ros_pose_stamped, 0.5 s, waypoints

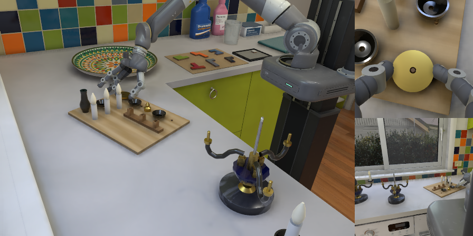R 671 -309 34, 50 36 -79, 58 -81 -1, 49, tips 0 -39 176, 30 107 170, 0 34 177, -30 105 171. Camera 1015 836 609, -40 -76 -50, -90 44 5
pose: {position: {x: 0.6705, y: -0.3090, z: 0.0341}, orientation: {x: -0.900, y: -0.288, z: -0.310, w: 0.104}}
gripper: {position: 0.0492}
thumb: {thumb_x: 0.0000, thumb_y: -0.0388, thumb_z: 0.1759}
index: {index_x: 0.0303, index_y: 0.1070, index_z: 0.1698}
middle: {middle_x: 0.0000, middle_y: 0.0337, middle_z: 0.1773}
ring: {ring_x: -0.0303, ring_y: 0.1052, ring_z: 0.1714}

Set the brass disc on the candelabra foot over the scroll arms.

pose: {position: {x: 0.6749, y: -0.3001, z: 0.1141}, orientation: {x: -0.899, y: -0.294, z: -0.308, w: 0.100}}
gripper: {position: 0.0346}
thumb: {thumb_x: 0.0000, thumb_y: -0.0254, thumb_z: 0.1730}
index: {index_x: 0.0303, index_y: 0.0973, index_z: 0.1758}
middle: {middle_x: 0.0000, middle_y: 0.0188, middle_z: 0.1738}
ring: {ring_x: -0.0303, ring_y: 0.0985, ring_z: 0.1753}
